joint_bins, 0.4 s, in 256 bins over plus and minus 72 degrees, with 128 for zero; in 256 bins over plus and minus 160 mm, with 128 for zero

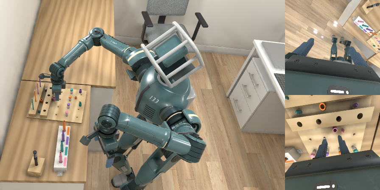R joints 79 68 -95 97 -96 76 -131, 444 -380 67, 0 0 -100, -33 -95 0, 34. L joints 148 39 -125 84 -49 102 -144, 439 254 451, 0 0 -100, 0 -100 0, 110. Torso joints 403. Base. Camera 735 791 1428, -41 -55 -72, -89 42 19

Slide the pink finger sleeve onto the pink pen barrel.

126 126 128 119 129 125 113 78 128 128 128 128 128 128 128 255 128 128 128 128
